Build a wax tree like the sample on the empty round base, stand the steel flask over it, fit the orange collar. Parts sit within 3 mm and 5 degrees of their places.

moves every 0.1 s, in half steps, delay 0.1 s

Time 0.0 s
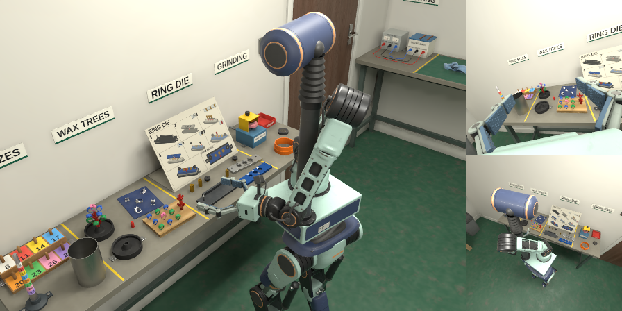C534 R474708507412507546547502588138e567621481

hold
E509500
E532500
E565500
E598500
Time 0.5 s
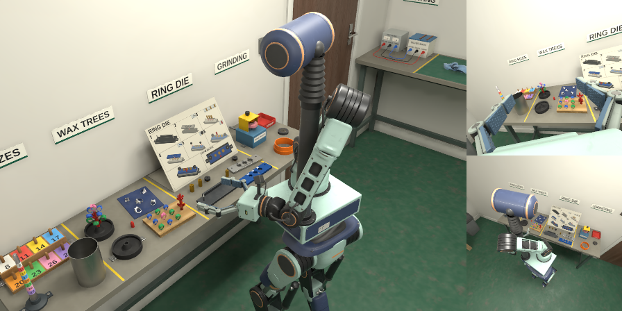C534 R474708507412507546547502588138e567621481

E622500
E635500
E635500
E622500
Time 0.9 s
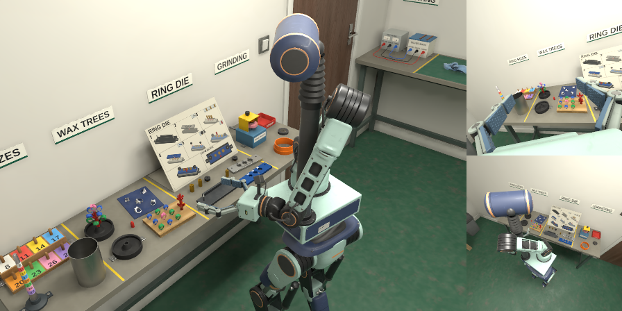C534 R474708507412507546547502588138e567621481

E594500
E558500
hold
hold
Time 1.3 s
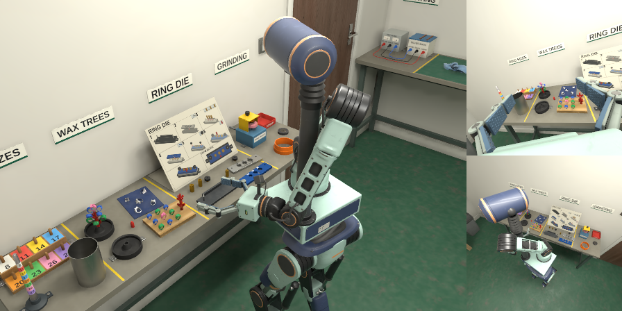C534 R474708507412507546547502588138e567621481

hold
hold
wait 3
Re511504498
Re521508495
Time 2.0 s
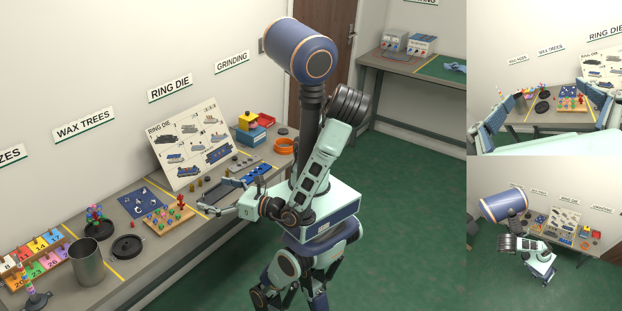C534 R474708507412507546547502588138e567621481

hold
hold
hold
B500501501
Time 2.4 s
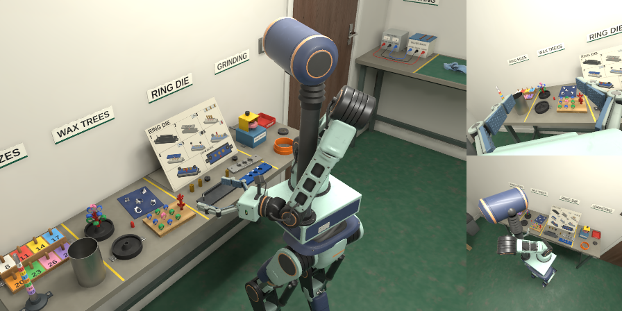C534 R474708507412507546547502588138e570622481

B498505504
B495511509
B492517514
B490523519
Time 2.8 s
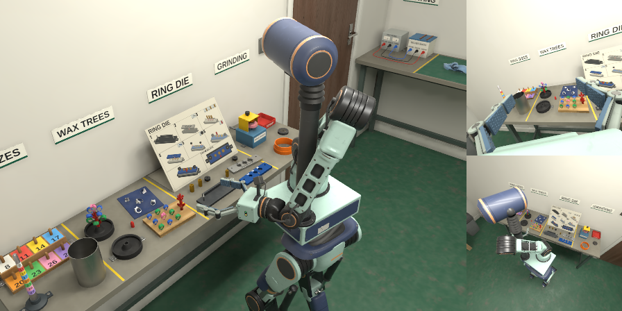C534 R473708504411507545545502589138e569622479

B488528523
B487531526
B486533528
B485533528
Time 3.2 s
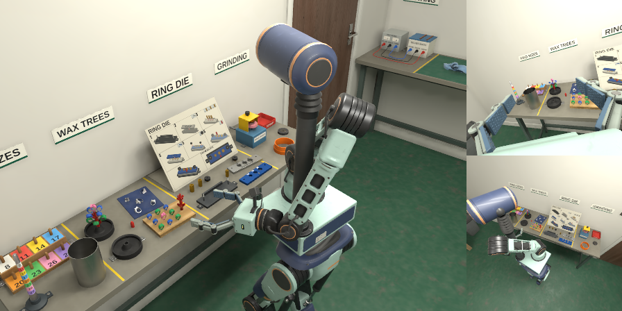C534 R469708487408507539539502592138e566622469

B486531526
B487529524
B490525521
B492519517
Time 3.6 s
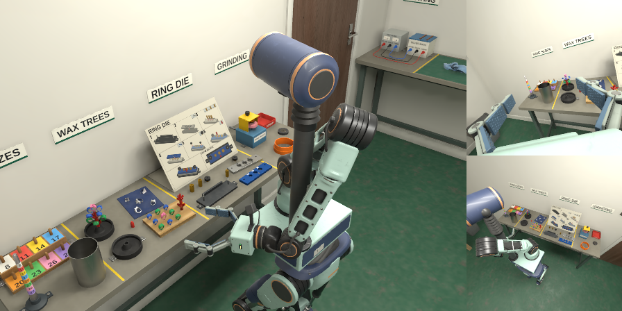C534 R465708466405507532532502595138e564622456

B494513511
B497506505
hold
hold
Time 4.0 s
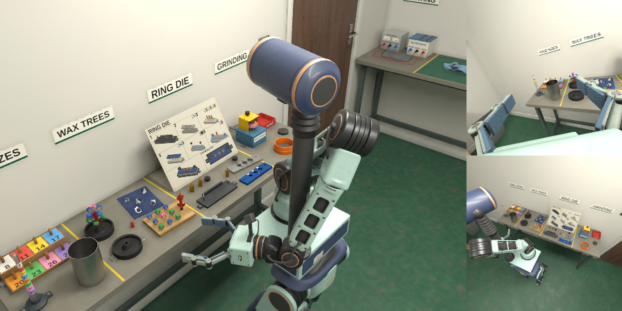C534 R464708457404507528528502596138e563622450

hold
hold
hold
R500506500
